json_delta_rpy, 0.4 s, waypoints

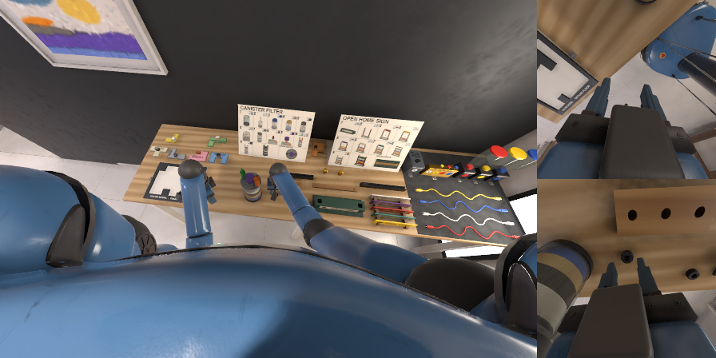R 479 16 56, 0 0 -100, 11 -99 0, 37. L 362 306 201, 0 0 -100, -78 -62 0, 56. Base. Camera 94 9 947, 46 6 -89, 13 -99 0

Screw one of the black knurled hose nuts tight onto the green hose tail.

{"right": {"position": {"x": 1.0, "y": -0.9, "z": -41.0}, "rotation": {"roll": 0.1, "pitch": 0.0, "yaw": -0.2}}, "left": {"position": {"x": -0.1, "y": -0.1, "z": 0.1}}, "base": {"forward": 0.0, "left": 0.1, "turn_left": 0.0}}
